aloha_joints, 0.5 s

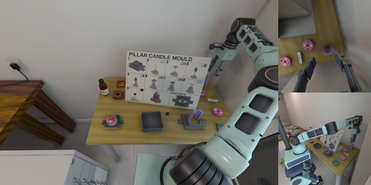R joints -133 -72 -99 48 -70 96 -96, 635 -257 135, -1 1 -100, 99 11 -1, 64. Torso joints 337. Base. Camera -4 145 622, 63 9 -77, 13 -99 0
[-2.319, -1.260, -1.728, 0.836, -1.227, 1.673, -1.675, 0.46, 0.337, 0.000, 0.000, 0.000]

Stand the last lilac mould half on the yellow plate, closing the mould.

[-2.391, -1.291, -1.742, 0.728, -1.255, 1.666, -1.817, 0.46, 0.337, 0.000, 0.000, 0.000]
